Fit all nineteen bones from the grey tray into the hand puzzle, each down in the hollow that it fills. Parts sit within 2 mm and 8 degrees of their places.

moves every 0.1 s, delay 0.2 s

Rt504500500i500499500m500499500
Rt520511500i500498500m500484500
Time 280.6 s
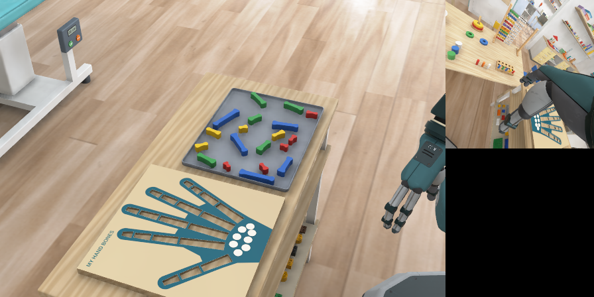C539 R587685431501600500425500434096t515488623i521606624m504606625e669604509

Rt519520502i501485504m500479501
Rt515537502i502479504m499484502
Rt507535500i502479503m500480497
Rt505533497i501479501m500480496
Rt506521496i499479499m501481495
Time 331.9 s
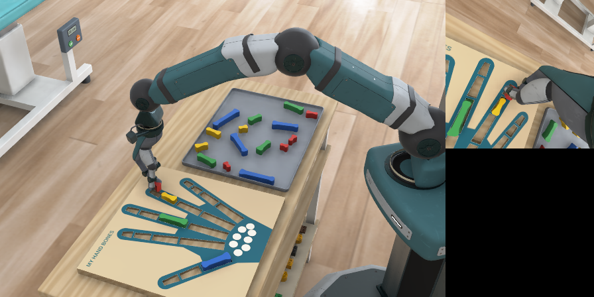C539 R460739507547580463438560550000t545548618i521546620m505541564e536645503

hold
hold
hold
R500500503
R500501504
R500503502
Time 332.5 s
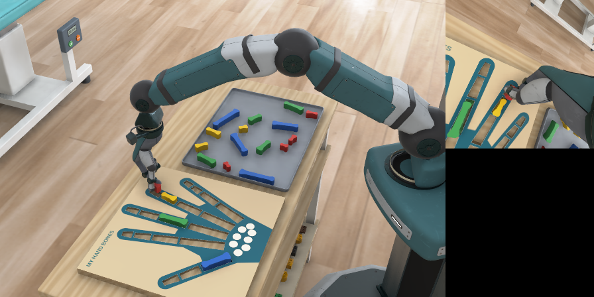C539 R460740507547580463438560550000t545548618i521546620m505541564e536645503

R500503499
R500504498
R500504499
R500504499
R500503499
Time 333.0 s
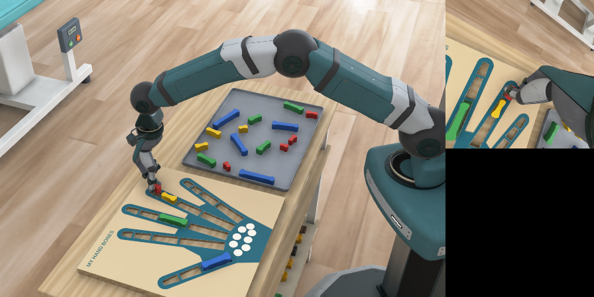C539 R460741507547580463437560550000t545548618i521546620m505541564e536646503

R500504500
R500505500
R500505500
R500504500
hold
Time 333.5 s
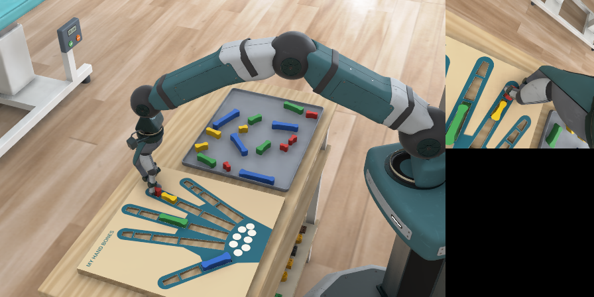C539 R460744507547580462438560550000t545548618i521546620m505541564e535647503

hold
hold
Rt513490500i500498500
Rt515485500i499497499
Rt515483500i499497499
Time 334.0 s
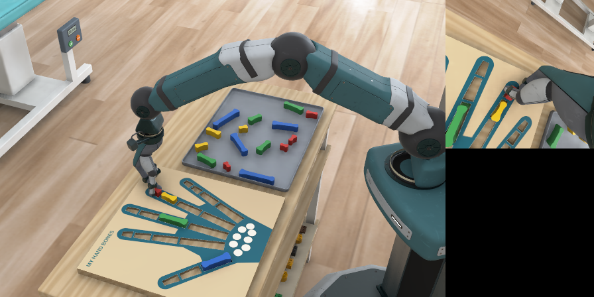C539 R460744507547580463438560550000t545548619i521546620m505541564e535648503

Rt508498497i500499500
Rt499506498i500501500
Rt495508499
Rt494505501i500501500
hold
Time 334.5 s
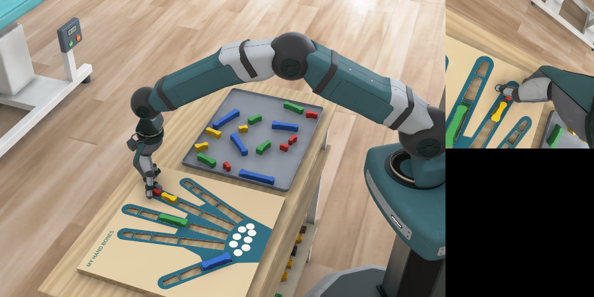C539 R460744507547580463438560550000t560538617i520544619m505541564e535648503

hold
hold
R500494500
R501488501
R503484505500498500500
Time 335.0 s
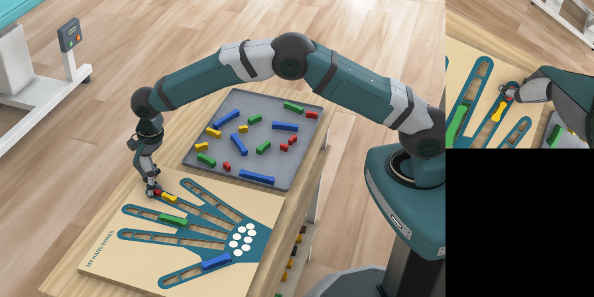C539 R460744507547580462438560550000t555541618i520545619m505541564e535648503

R506484511500495500500
R510489521500490500500
R514496531500485500500
R519500542500480499500
R524500550500476499500
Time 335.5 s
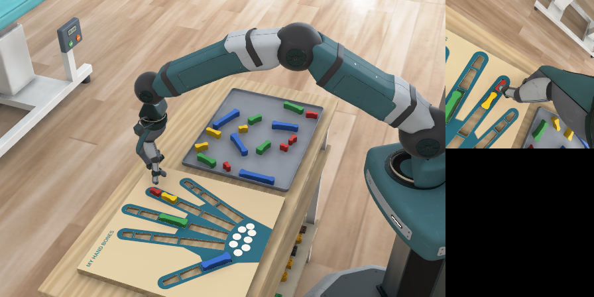C539 R463737514551580468432560543000t555541618i520545619m505541564e538643505

R526500554500474500500
R527500554500473500500
R527500553500473500500
R526499552500473500500
R526499552500473500500
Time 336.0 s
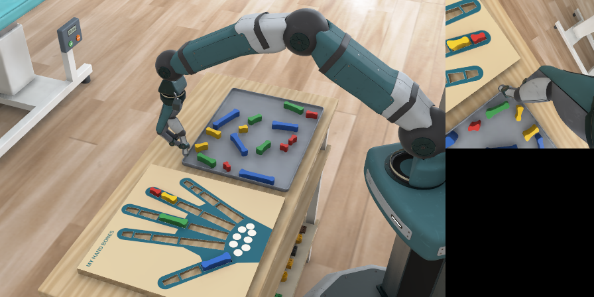C539 R476737543560580494420560508000t555541618i520545619m505541564e542641517

R527500552500473500500
R528503551500473500500
R527506549500474500500
R522508542500478500500
R518508533500483500500
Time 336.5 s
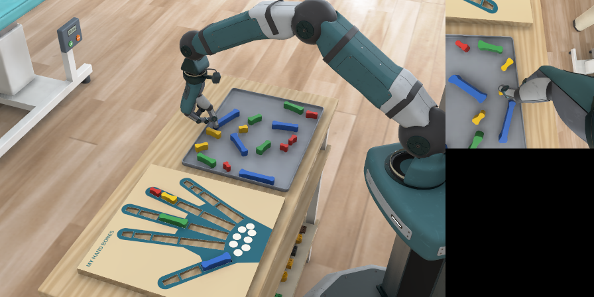C539 R490738573555580524427560468000t555541618i520545619m505541564e548641529

R512506521500488500500
R507504512500493500500
R503502506500497500500
hold
hold
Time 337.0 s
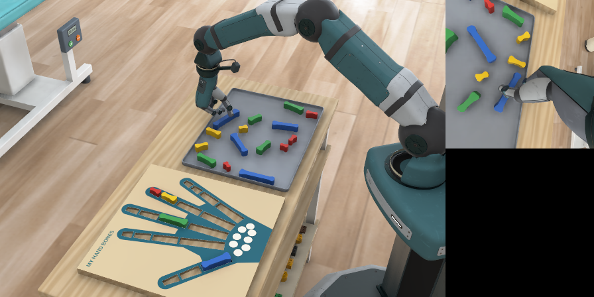C539 R497741587548580537437560451000t555541618i520545619m505541564e551644536

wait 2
R500505499t500499500
R501509499
R501511500
R500509500t500499500
R499506500t500499500
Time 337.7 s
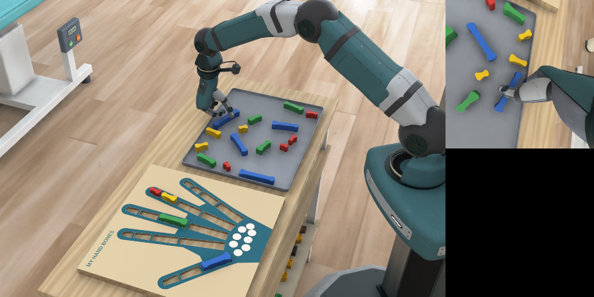C539 R497744587548580537437560451000t555541618i520545619m505541564e551645537

R500503500t500499500
R500502500t500499500
hold
R500500500
hold
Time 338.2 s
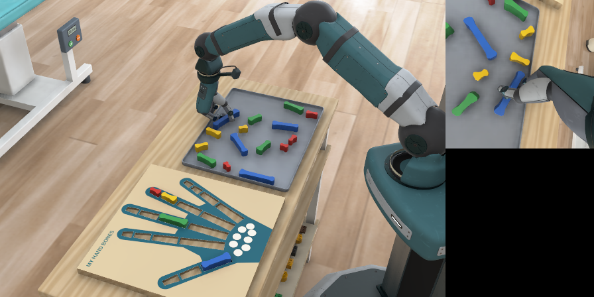C539 R497747588548580537437560451000t555539618i520545619m505541564e550646537

Rt497503500
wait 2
Rt497503500
Rt497503500
Rt497503500
Rt497503500
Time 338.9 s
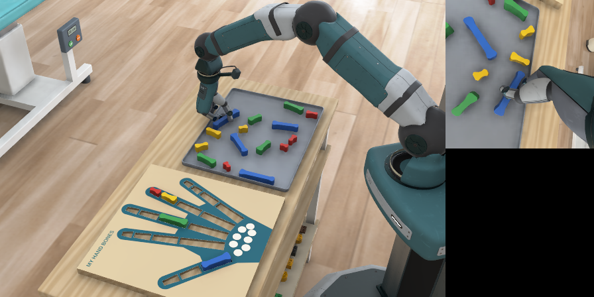C539 R497747588548580537437560451000t552543618i520545619m505541564e550646537

Rt497502500
Rt497503500
Rt497503500i500501501
hold
Ri500501500
hold
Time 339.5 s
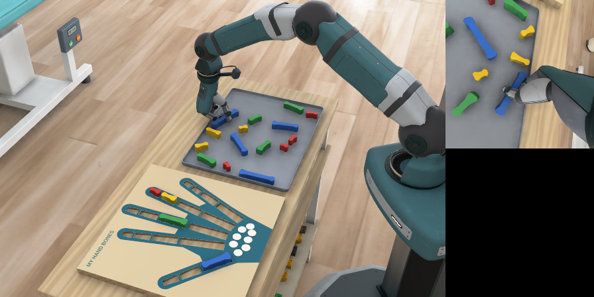C539 R497747587548580537437560451000t548546619i520545620m505541564e550646537

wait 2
R500499500
R500495500
R500489500
R500482500
R500479500
R500486500
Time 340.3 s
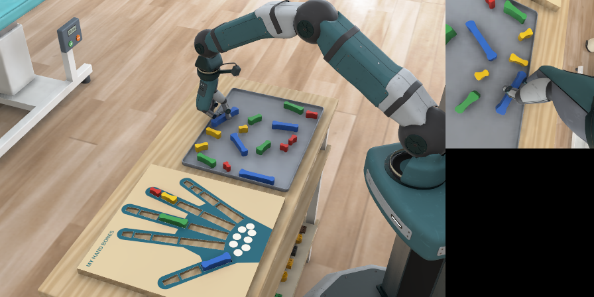C539 R497743587548580537437560451000t548547618i520547620m505541564e551645537

hold
hold
hold
R500494495
R499489489500502500500
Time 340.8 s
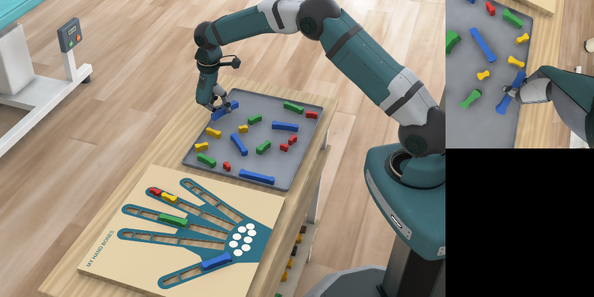C539 R497739588548580537437560451000t548547618i520547620m505541564e552642536

R498492479500505500500
R497497469500507500500
R496500458500510500500
R495500449500512499500
R495500446500513499500
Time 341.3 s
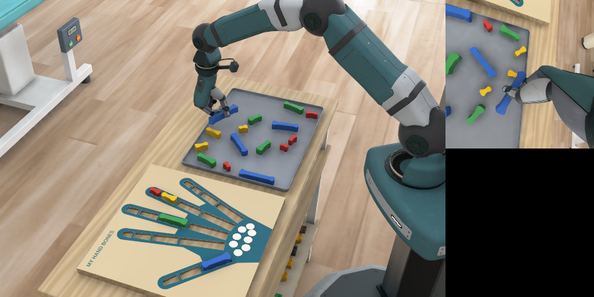C539 R496735576550580533433560457000t548547618i520547620m505541564e553637531

R495500446500513500500
R495499446500513500500
R495499445500513500500
R495500445500513500500
R495500445500513500500
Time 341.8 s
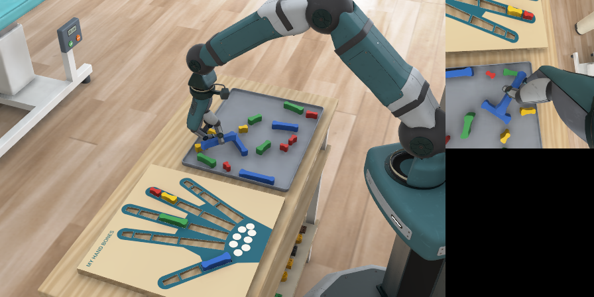C539 R494735546557580520424560474000t548547618i520547620m505541564e553629518

R495500445500513500500
R496500444500514499500
R496500445500514499500
R495500445500513500500
R495500445500513500500
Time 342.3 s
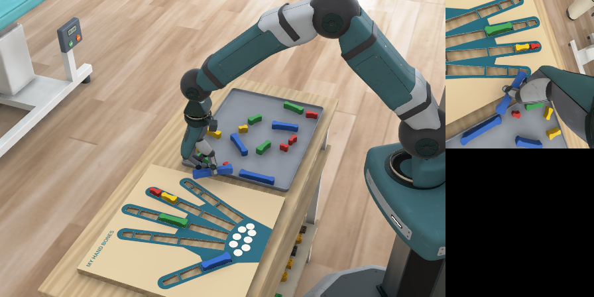C539 R493736515560580504421560494000t548547618i520547620m505541564e554624505

R495500445500513500500
R496502444500513500500
R496504446500513500500
R497505454500511500500
R497504464500508500500
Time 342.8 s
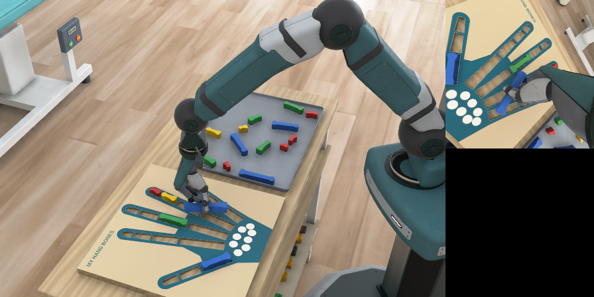C539 R491736484560580490422561513000t548547618i520547620m505541564e554623492

R498503476500506501500
R499502485500504501500
R499502492500502500500
R499502495500501500500
R500503496500501500500
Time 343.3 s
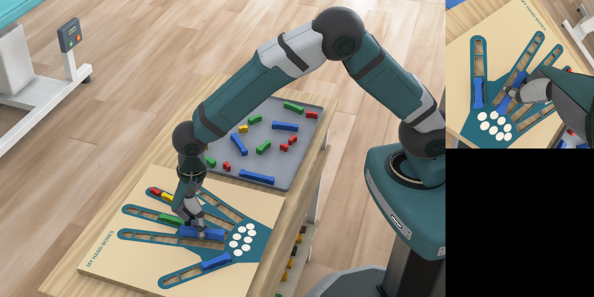C539 R490738468558580483424560523000t548547618i520547620m505541564e553624484

R500503498
R500502499
R500501500
R500501500
hold
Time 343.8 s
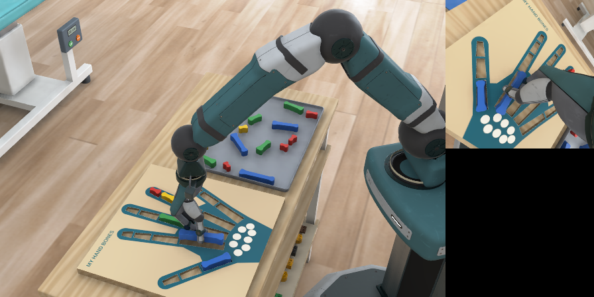C539 R490739467558580482424560524000t548547618i520547620m505541564e552625483

hold
hold
R501501502
R501502504
R501502502
R500503499
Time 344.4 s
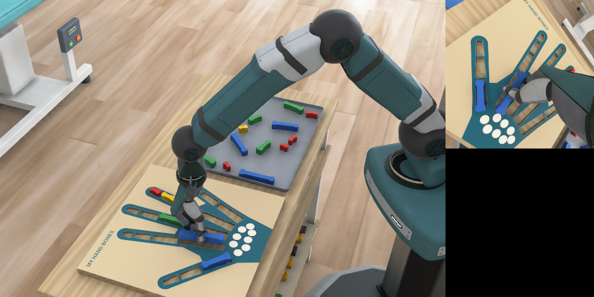C539 R490740467558580482424560524000t548547618i520547620m505541564e552625483

R500504498
R500504499
R500503499
R500503499
R500504500
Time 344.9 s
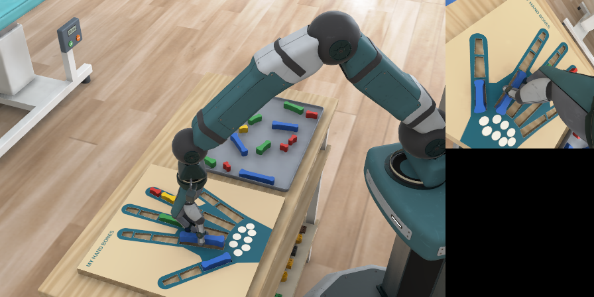C539 R490742467558580482424560524000t548547618i520547620m505541564e551626483

R500505500
R500504500
R500504500
hold
hold
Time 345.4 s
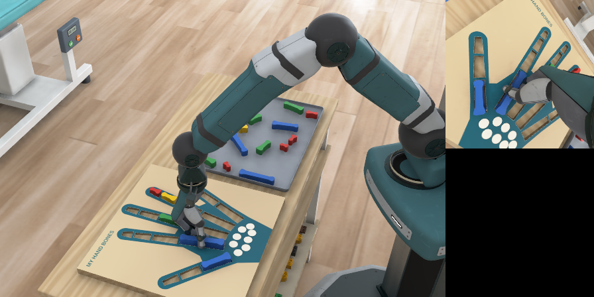C539 R490744467558580482424560524000t548547618i520547620m505541564e550627483

hold
Rt514487500i500498500
Rt516480500i501497500
Rt516480499
Rt506499498i500499500
Rt498509499i499501500
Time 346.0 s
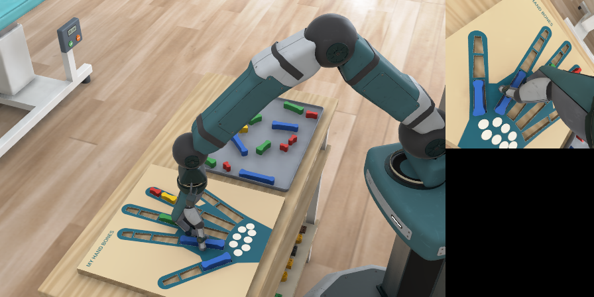C539 R490744467558580482424560524000t558537619i520545620m505541564e550627483

Rt495512499
hold
Rt496504500
Rt496502501
Rt496501501
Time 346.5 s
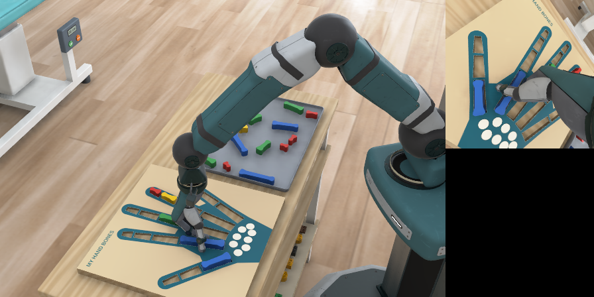C539 R490744467558580482424560524000t560539617i520545620m505541564e550627483

hold
hold
R500494501
R501488502
R501483506500501500500
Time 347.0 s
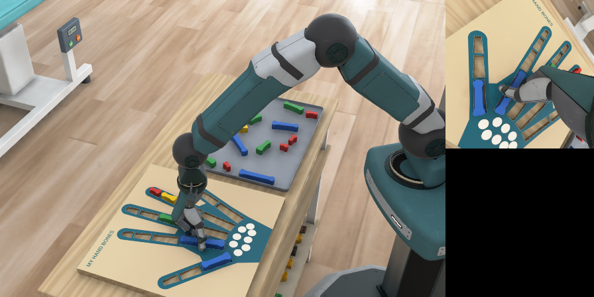C539 R490744467558580482424560524000t556541618i520545620m505541564e550627483

R501482512
R501488523500502500500
R502496535500504500500
R503500548500506500500
R504500558500507500500
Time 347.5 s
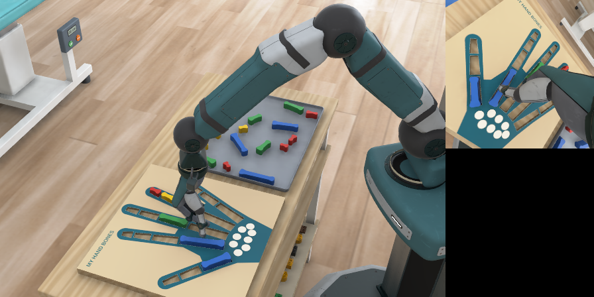C539 R490737473557580481424560525000t555541618i520545620m505541564e553623486

R505500562500507500500
R505500562500507500500
R505500562500507500500
R504500562500507500500
R504500562500507500500
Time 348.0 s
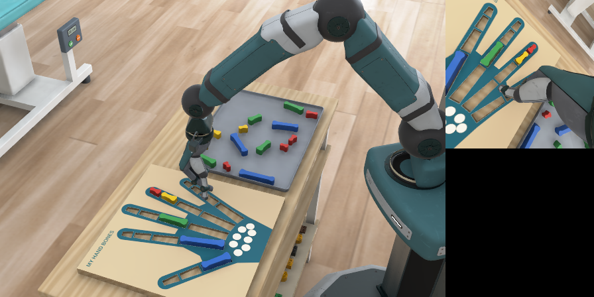C539 R492737503554580474428560535000t555541618i520545620m505541564e555623500

R505500562500507500500
R505500562500507500500
R504501562500507500500
R504504562500507500500
R504506560500506500500
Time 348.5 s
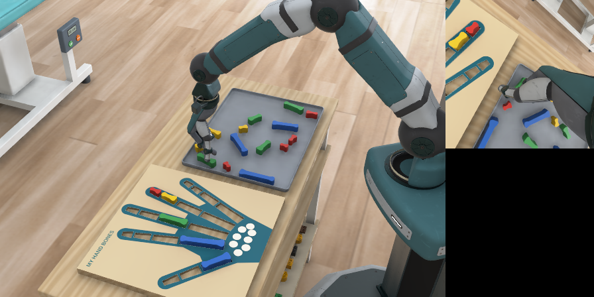C539 R493737537550580466434560545000t555541618i520545620m505541564e555626516

R504507552500506500500
R503508540500505501500
R502507526501503501500
R501505516
R500502507
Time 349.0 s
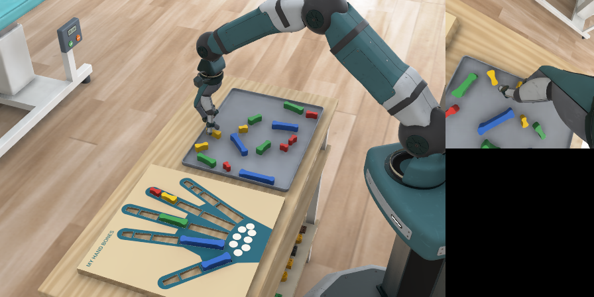C539 R495740566546580460440561552000t555541618i520545620m505541564e554636531

R500501502500500500500
hold
hold
hold
R500504500t500499500i500501500
R500509500
